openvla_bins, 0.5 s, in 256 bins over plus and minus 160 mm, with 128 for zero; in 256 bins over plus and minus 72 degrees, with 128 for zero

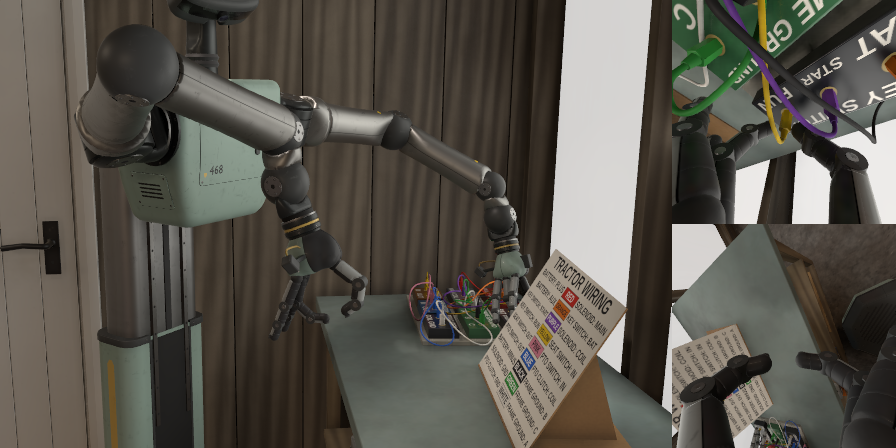R 2 152 1177, 35 93 6, -89 31 32, 23, tips 0 -21 129, 23 102 130, 0 19 131, -23 103 129. L 442 211 1756, 19 97 -14, 69 -3 72, 16, tips 0 17 144, 23 -81 144, 0 -16 146, -23 -78 145. Base. Camera 606, 1 -98 -19

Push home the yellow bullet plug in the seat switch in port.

128 128 128 128 128 128 46 128 128 128 128 128 128 128 128 128 128 128 128 131 84 117 128 128 128 40 128 129 129 128 114 119 128 128 129 128 111 117 128 128 128
